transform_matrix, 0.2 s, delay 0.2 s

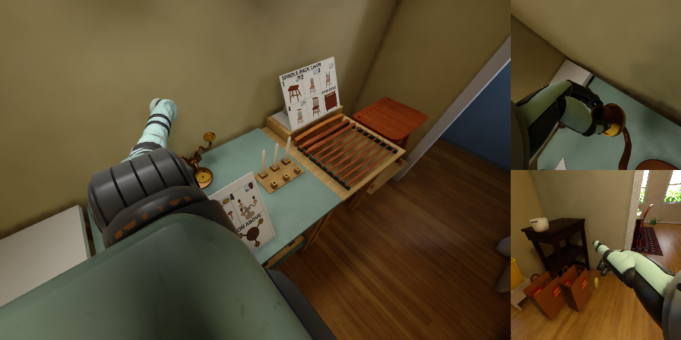R 278 -706 337, 74 6 -67, 8 -100 0, 0, tips 54 81 67, 19 68 88, 4 70 94. L 46 791 202, 1 0 -100, 98 -22 1, 25, tips 13 -21 105, 20 -58 105, 5 -59 105. Base. Head 54 50. Camera 39 63 786, 37 52 -77, 81 -59 0
right matrix: 0.664 0.084 0.743 0.278 0.056 -0.996 0.063 -0.706 0.745 0.000 -0.667 0.337; gripper: 0.000; thumb: 0.054 0.081 0.067; index: 0.019 0.068 0.088; middle: 0.004 0.070 0.094
left matrix: 0.216 0.976 0.014 0.046 0.976 -0.216 -0.003 0.791 0.000 0.014 -1.000 0.202; gripper: 0.025; thumb: 0.013 -0.021 0.105; index: 0.020 -0.058 0.105; middle: 0.005 -0.059 0.105
base: 0.000 0.000 0.000
head: 0.943 0.873

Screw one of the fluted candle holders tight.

right matrix: 0.663 0.084 0.744 0.277 0.055 -0.996 0.063 -0.707 0.747 -0.001 -0.665 0.337
left matrix: 0.858 0.513 0.018 0.045 0.513 -0.858 -0.009 0.790 0.011 0.017 -1.000 0.202; gripper: 0.010; thumb: 0.013 -0.029 0.103; index: 0.019 -0.054 0.104; middle: 0.005 -0.054 0.104
head: 0.942 0.873
